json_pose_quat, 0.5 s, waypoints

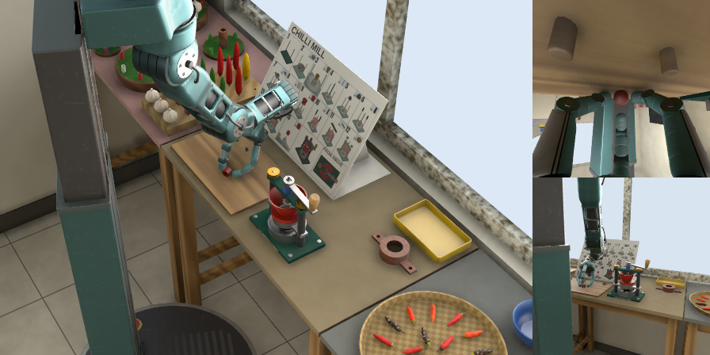R 222 257 36, -58 -50 -64, 33 -86 38, 35, tips 0 -26 152, 22 13 152, -22 13 152. Base. Camera 38 -1448 1590, 12 72 -68, 99 -17 0
{"arm": {"position": [0.222, 0.257, 0.036], "rotation": [0.245, 0.902, 0.091, -0.344], "gripper": 0.035, "thumb": [0.000, -0.026, 0.152], "index": [0.022, 0.013, 0.152], "middle": [-0.022, 0.013, 0.152]}, "base": [0.000, 0.000, 0.000]}

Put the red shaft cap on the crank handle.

{"arm": {"position": [0.220, 0.255, 0.032], "rotation": [0.259, 0.897, 0.127, -0.334]}}
